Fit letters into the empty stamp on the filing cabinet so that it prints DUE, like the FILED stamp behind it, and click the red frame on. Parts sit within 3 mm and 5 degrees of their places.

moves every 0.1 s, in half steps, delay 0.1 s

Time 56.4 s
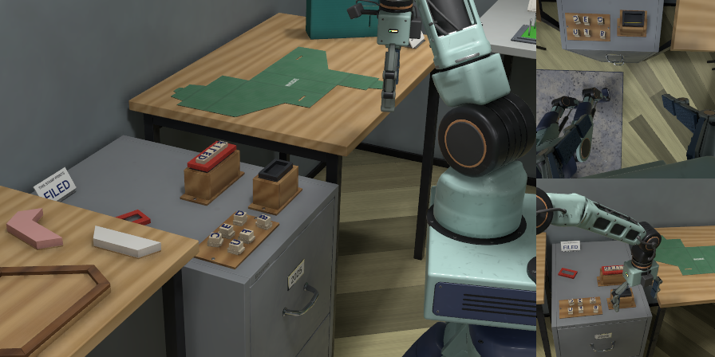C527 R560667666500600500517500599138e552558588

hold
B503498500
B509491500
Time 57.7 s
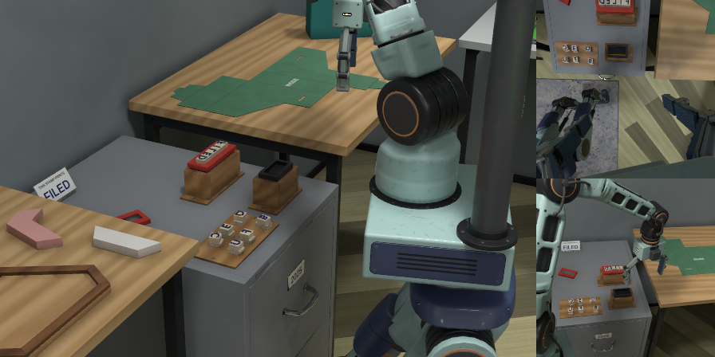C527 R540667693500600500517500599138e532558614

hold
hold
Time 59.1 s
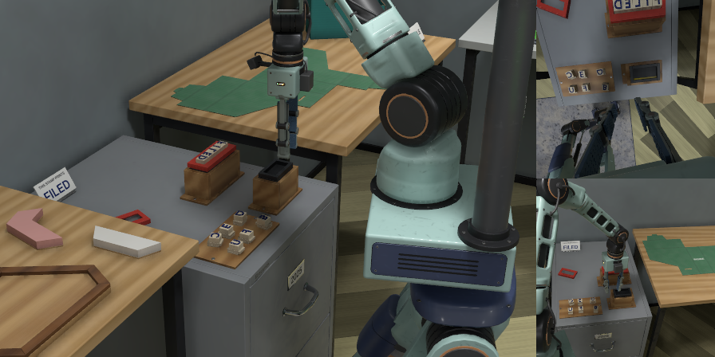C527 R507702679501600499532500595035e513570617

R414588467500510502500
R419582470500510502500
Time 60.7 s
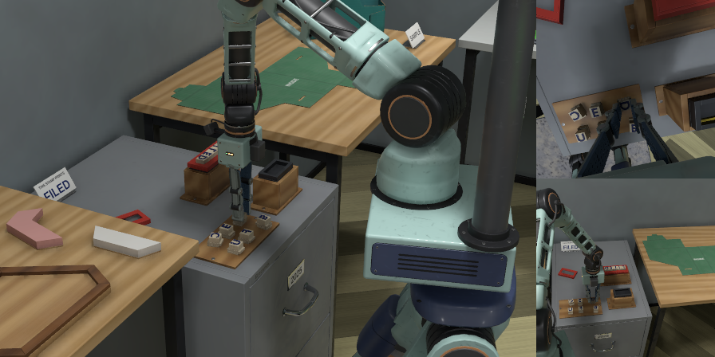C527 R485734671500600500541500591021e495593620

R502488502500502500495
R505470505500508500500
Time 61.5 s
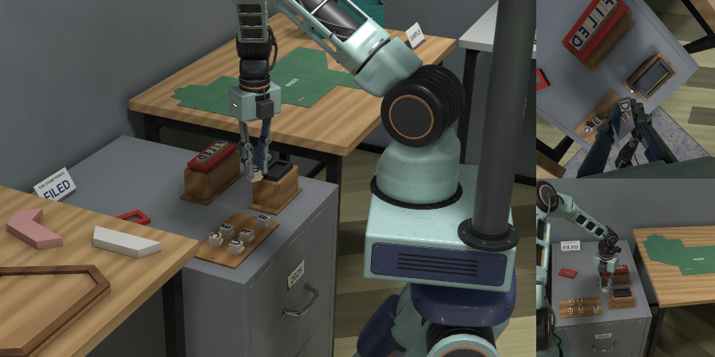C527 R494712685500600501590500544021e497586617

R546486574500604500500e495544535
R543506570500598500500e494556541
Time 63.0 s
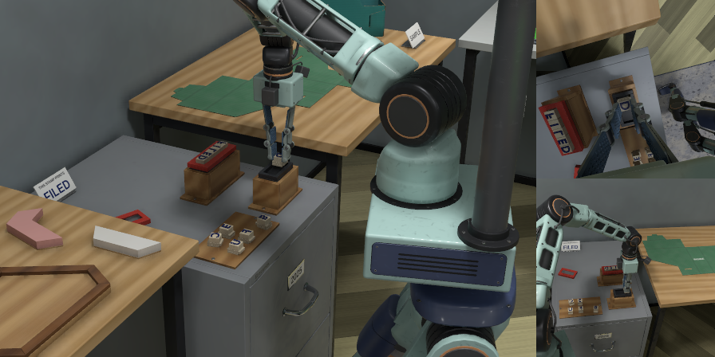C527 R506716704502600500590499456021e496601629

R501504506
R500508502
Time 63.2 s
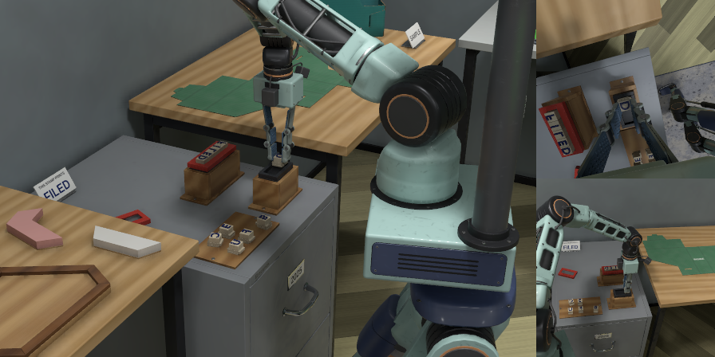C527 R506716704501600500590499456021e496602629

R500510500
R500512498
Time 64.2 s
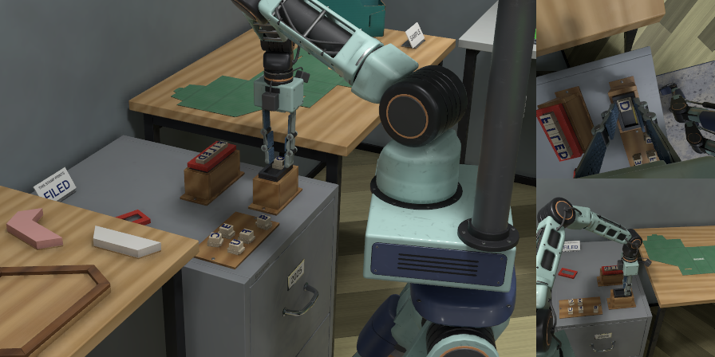C527 R506718704501600499590499456035e496603630

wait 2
R500488498
R497474492
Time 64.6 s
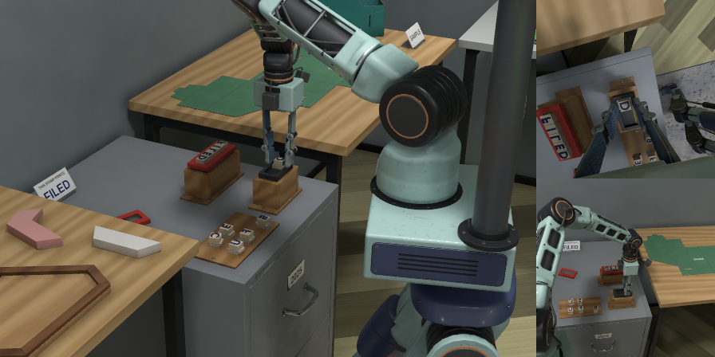C527 R506718704501600499590499456035e496603630

R489458469
R479452441
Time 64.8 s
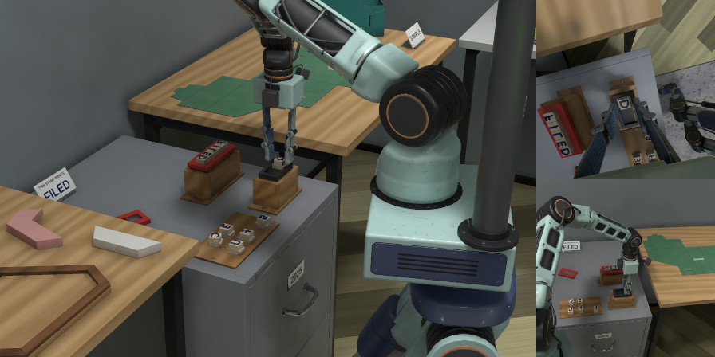C527 R505715703501600500590499456035e496598626

R468466412e474448421
R461492393500502500500e471458413
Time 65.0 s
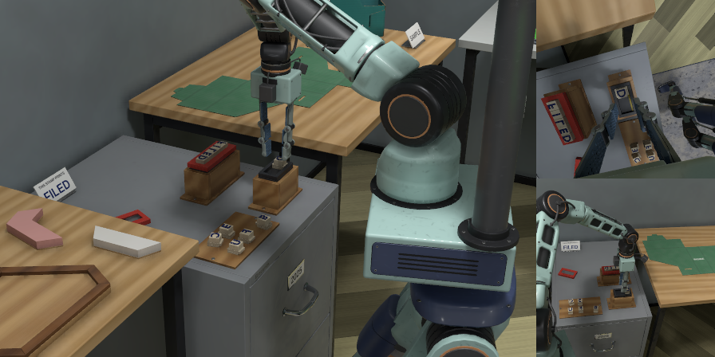C527 R503710697501600500590499456035e495595623

R458520383e473470417
R460538381e476482425
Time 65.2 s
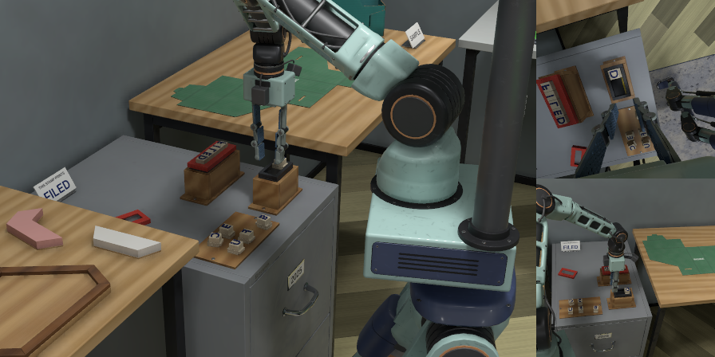C527 R499709686500600500589500455035e492590613

R460546383e477490429
R458546385e482494432
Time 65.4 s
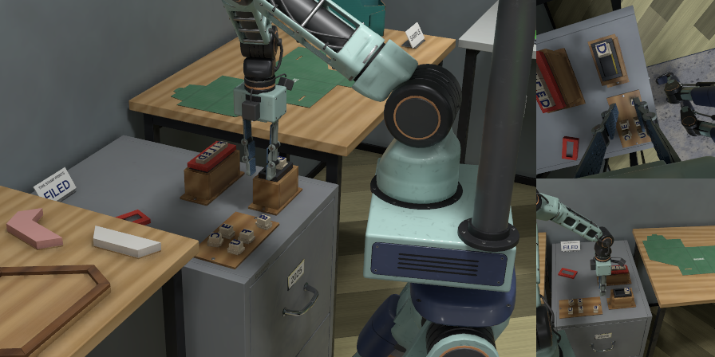C527 R494713673500600500589500455035e489588605

R458544385e484496434
R463542390e485500440
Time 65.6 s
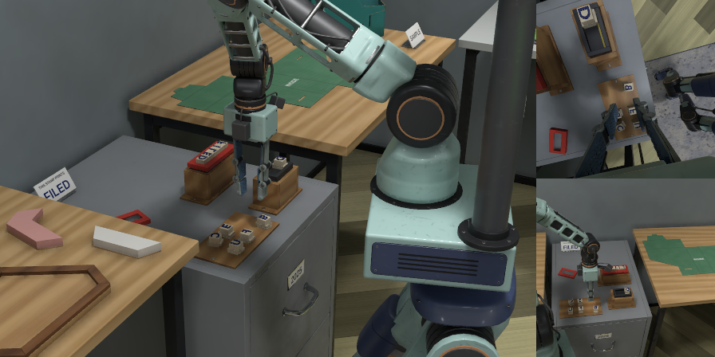C527 R489719657501600500589500455035e486587593

R471532415e489500453
R481522444e494502471
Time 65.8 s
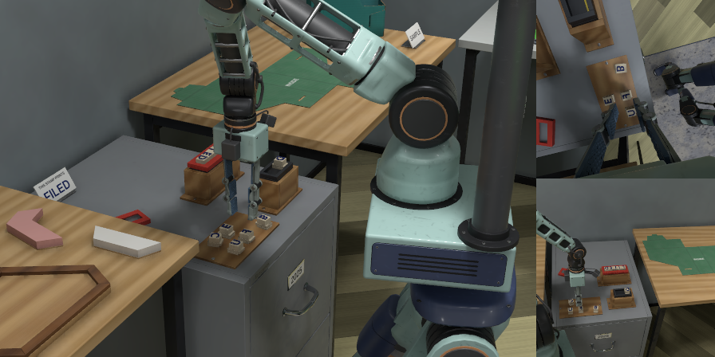C527 R485724645501600500589499455035e485587587

R490510473498500502500e498502488
hold
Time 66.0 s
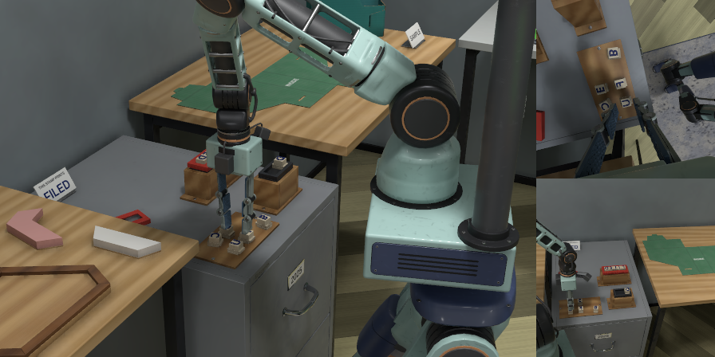C527 R483725641501600500589499455035e484587586

R500500500
hold
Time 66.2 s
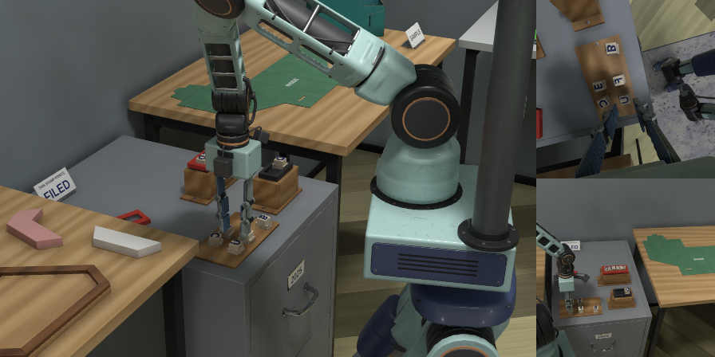C527 R483726640500600500589500455035e484587585

R500504500
R500520500500502500500
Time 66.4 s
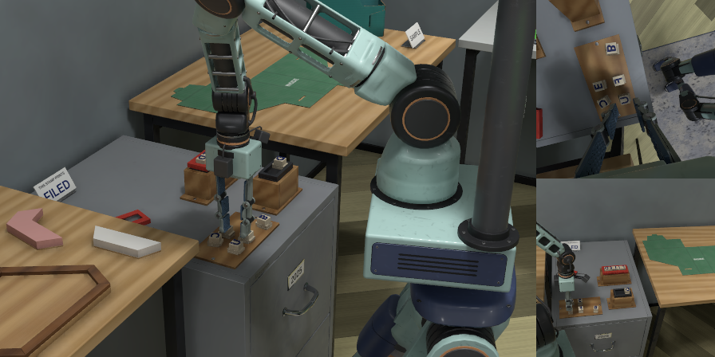C527 R483726640500600500589500455035e485587586

R500538502
R500538502
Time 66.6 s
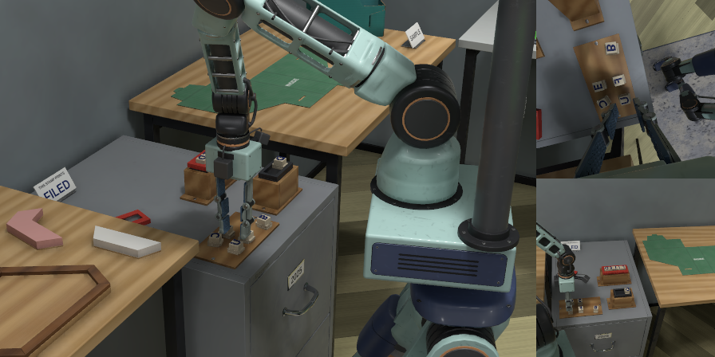C527 R483728640500600500589500454035e484588586

R500530500500500500482
R498518500
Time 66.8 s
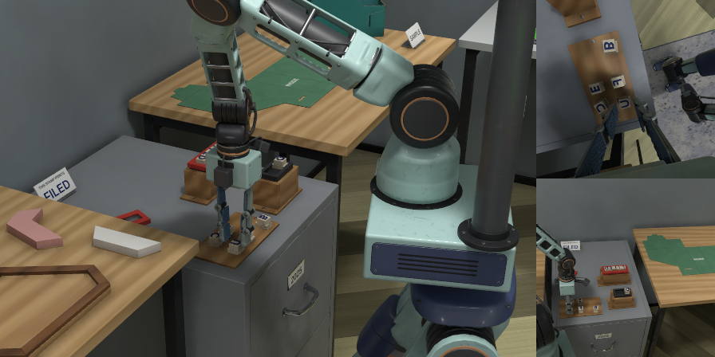C527 R483732640500600500589499454035e483591589

hold
R500502500
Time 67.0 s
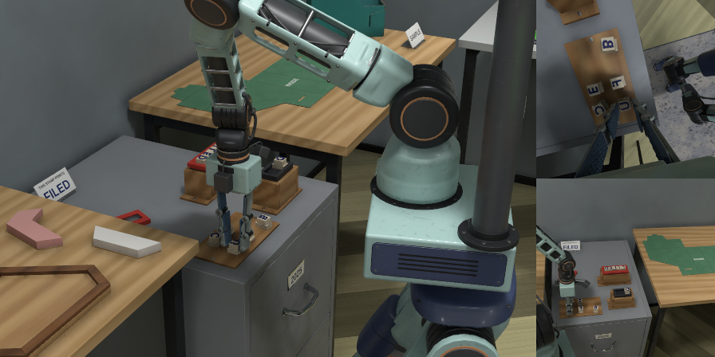C527 R483734640500600500589500454025e482593590

hold
hold
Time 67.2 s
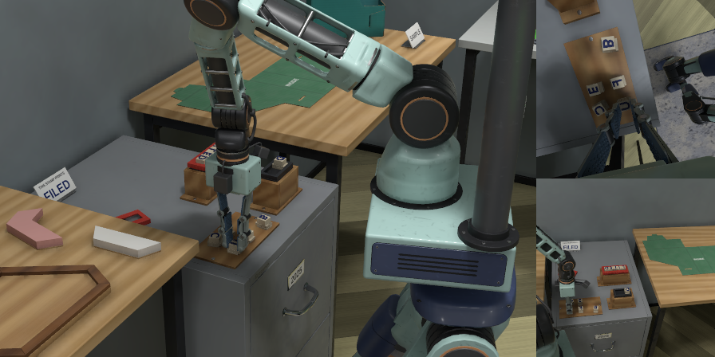C527 R483735640500600500589500454021e482593590

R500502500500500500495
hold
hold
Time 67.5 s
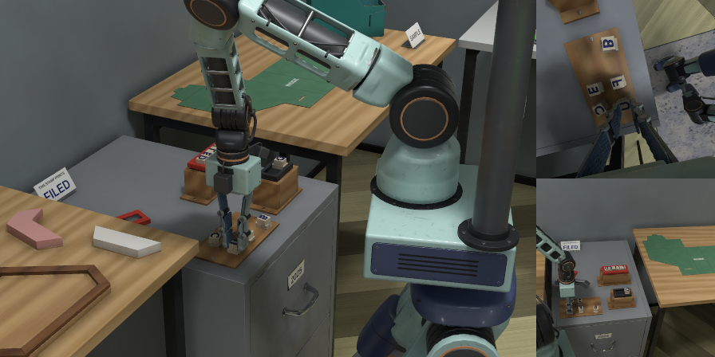C527 R483735640500600500589500454021e482593590

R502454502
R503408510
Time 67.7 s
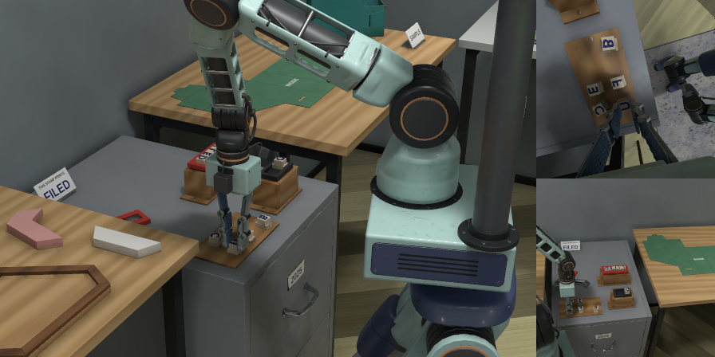C527 R483735640500600500589500454021e482593590

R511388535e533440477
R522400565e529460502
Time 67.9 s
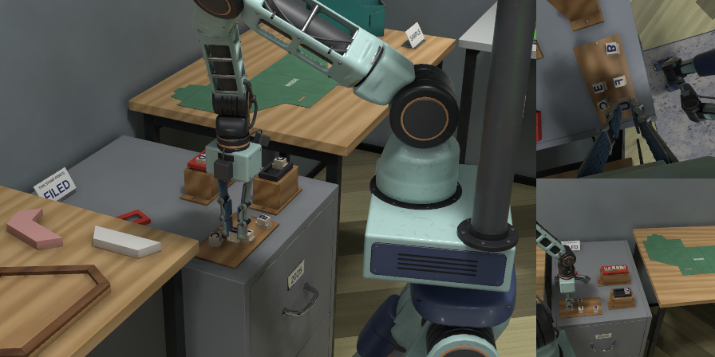C527 R484722642500600500589500454022e487583586

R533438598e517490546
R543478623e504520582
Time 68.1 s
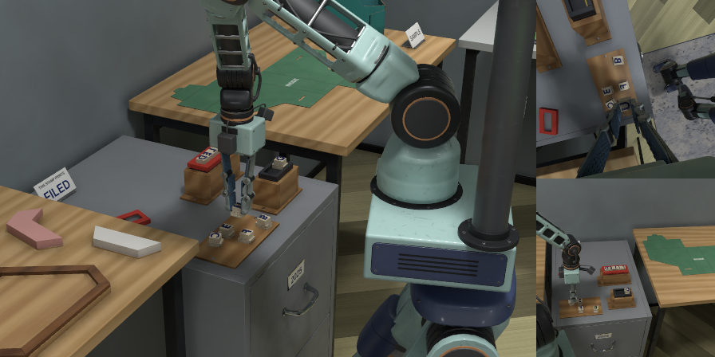C527 R486712650500600500589500454022e489581590

R545498635e503536599
R544500633e509540600
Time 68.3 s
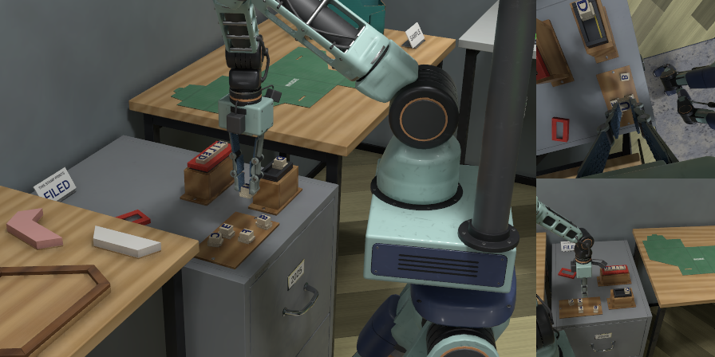C527 R490710661500600499589500454022e489583595

R544500629502498500500e514542595
R541500621e519542588
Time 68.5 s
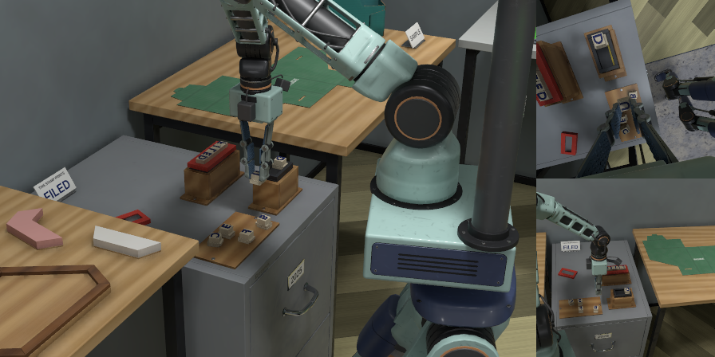C527 R495711675500600499589499454021e490587606

R532500594
R521500561
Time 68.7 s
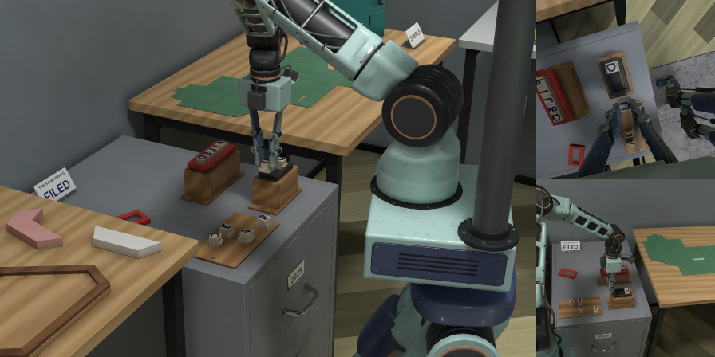C527 R500711692501600499589499455021e494594620

R508500529
R501500510
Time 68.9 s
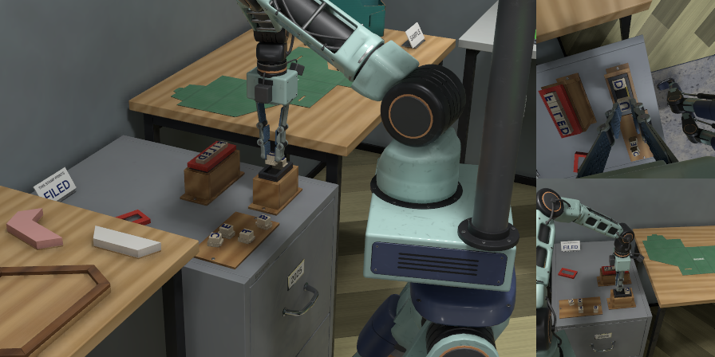C527 R502711696500600499589499455021e494595622

hold
hold
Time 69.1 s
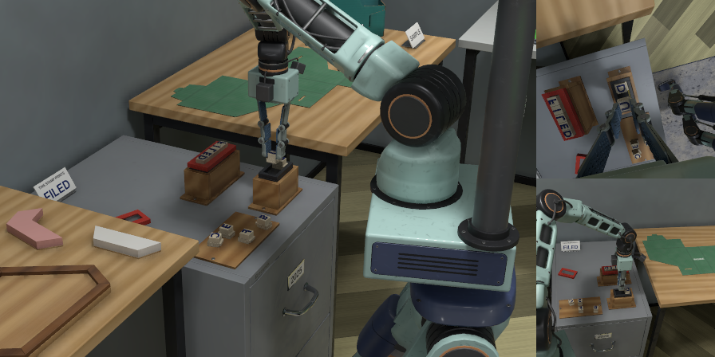C527 R502711698500600500589499455021e495596623

R503508504
R505516507502500500500
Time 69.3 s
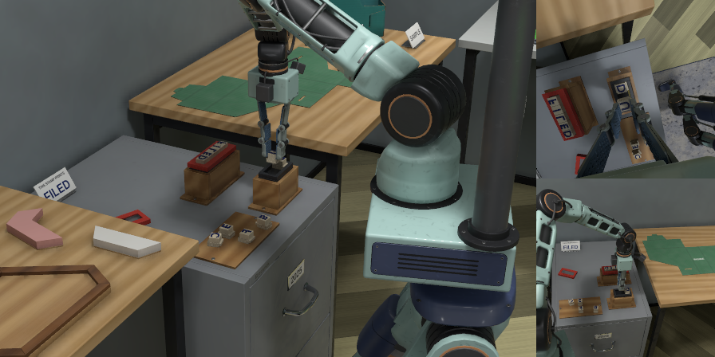C527 R502711698500600500589500455021e495595623

R503520506
R502518502
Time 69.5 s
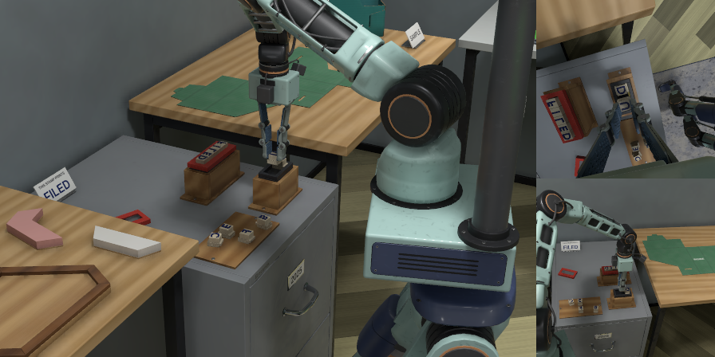C527 R503713699501600500589500455021e495597624

R500514502
R500510502
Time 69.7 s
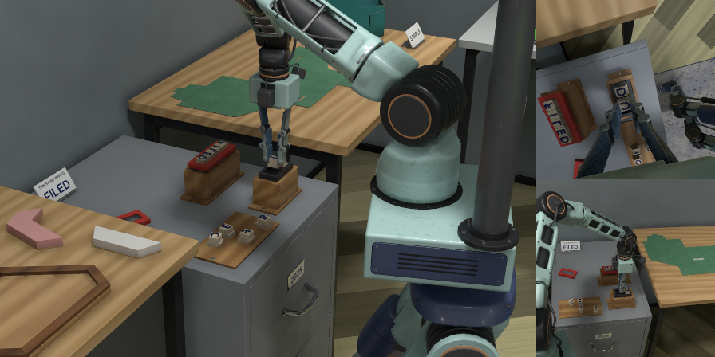C527 R503715699501600501589500455021e495598624

R501506504
R499504506
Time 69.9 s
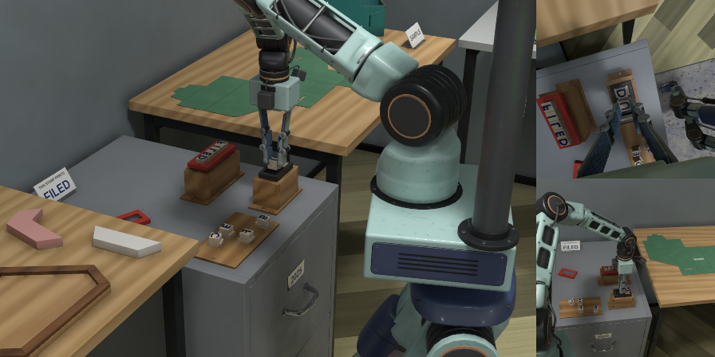C527 R503716699501600501589500455021e495599625

R499506504
R500508502
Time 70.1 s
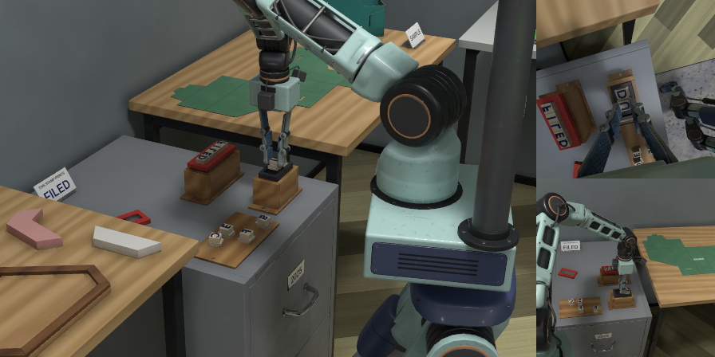C527 R503716700501600501589500455021e495599626

R500510500
R500510498
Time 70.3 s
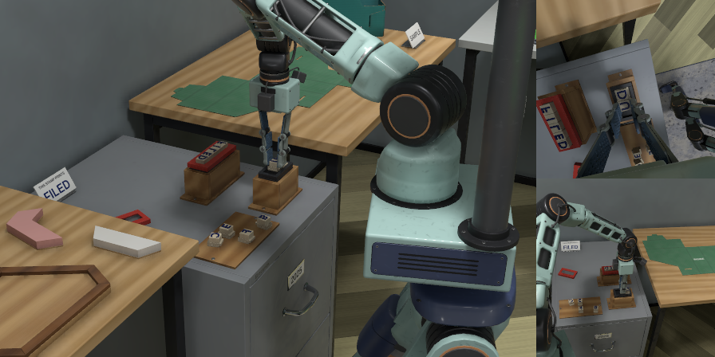C527 R503717700500600501589500455021e495600626

hold
hold
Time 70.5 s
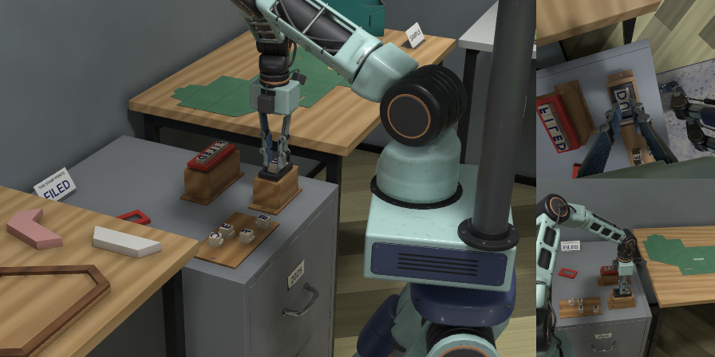C527 R503718700500600501589500455021e495600626

R500504500500500498514
hold
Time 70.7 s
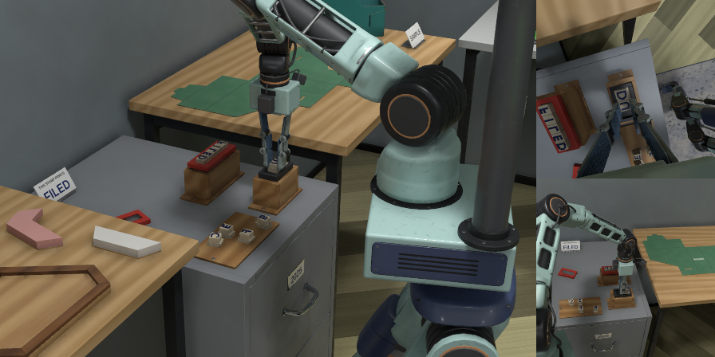C527 R503718700500600501589500455021e495600626

hold
hold
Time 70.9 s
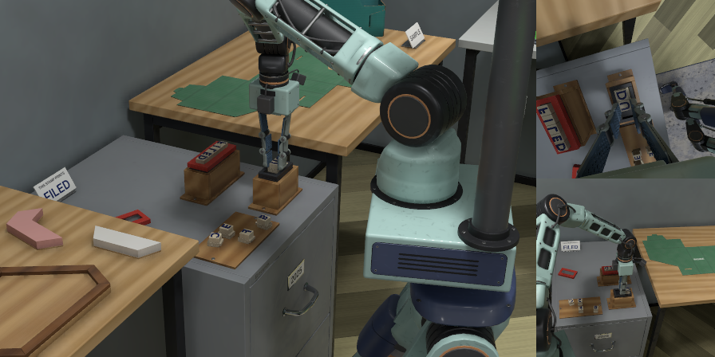C527 R503718700501600501589499455027e494600626

hold
hold
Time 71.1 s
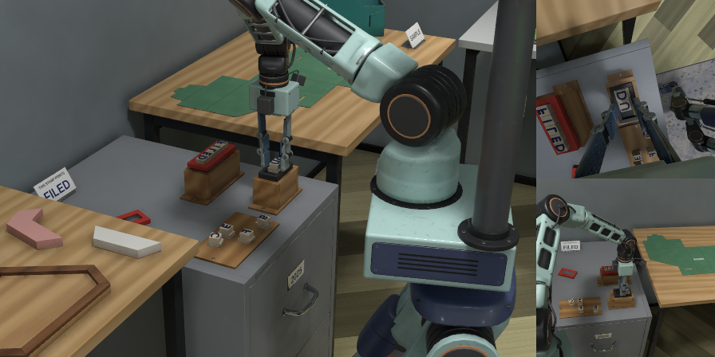C527 R503718700501600501589499455035e494601626

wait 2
R500490498
R497478492
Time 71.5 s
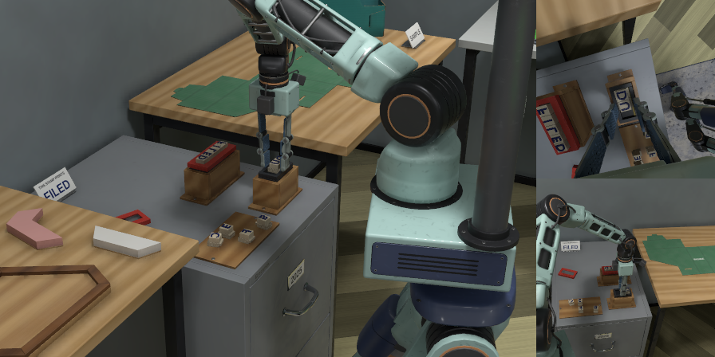C527 R503718700501600501589499455035e494600626

R484464474
R470456452e486462448
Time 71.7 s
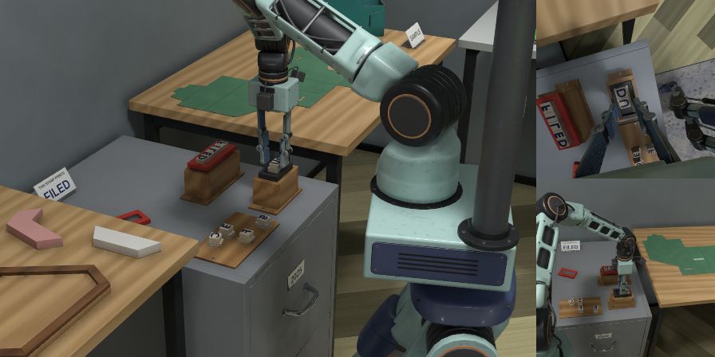C527 R503715698501600501589499455035e494599625

R457468428e478464433
R448490411498500500500e475470427
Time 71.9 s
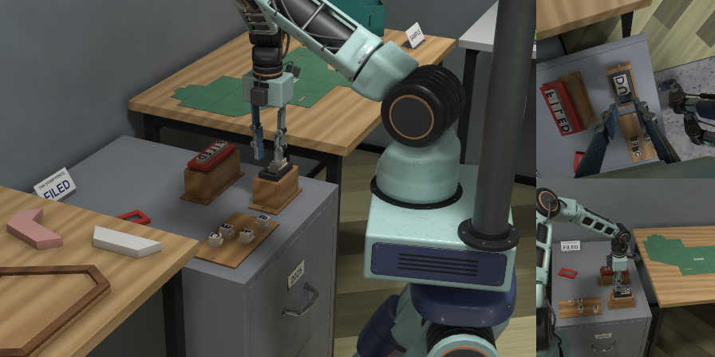C527 R497710689501600501589500455035e492592615

R443522405e474488433
R441548406e471504440
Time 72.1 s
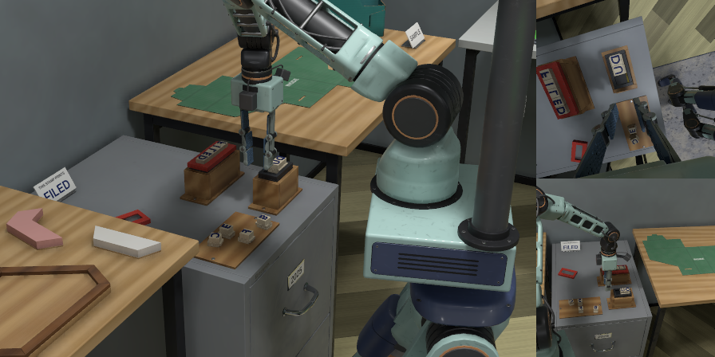C527 R492710682501600501589500455035e490591611

R443562407e472514446
R446560413e474516451
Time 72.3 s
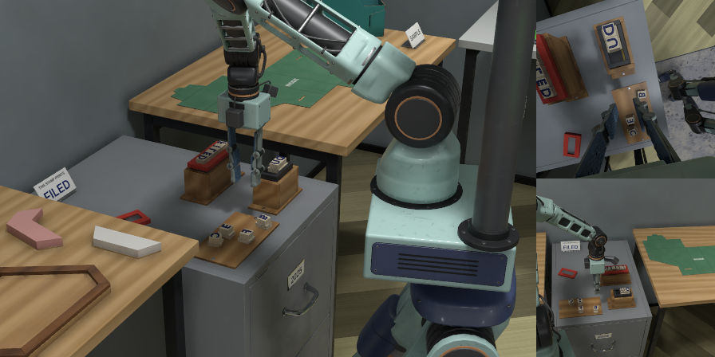C527 R484718669501600500589499455035e486592601

R459546431498500502500e480514463
R473530454
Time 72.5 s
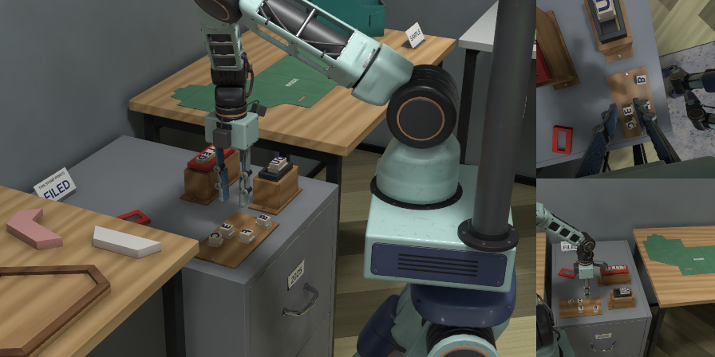C527 R480724661501600500589500455035e483594597

R487516478
hold
